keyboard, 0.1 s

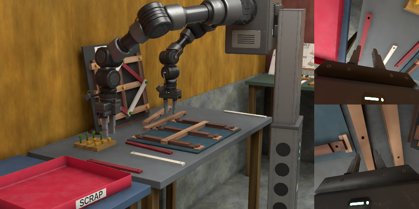R 69 585 2543, 0 100 0, -86 0 51, 39. L -184 500 1826, 0 100 0, 50 0 87, 34. Base. Camera 1432, 0 21 98, 100 0 0

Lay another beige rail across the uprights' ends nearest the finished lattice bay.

-
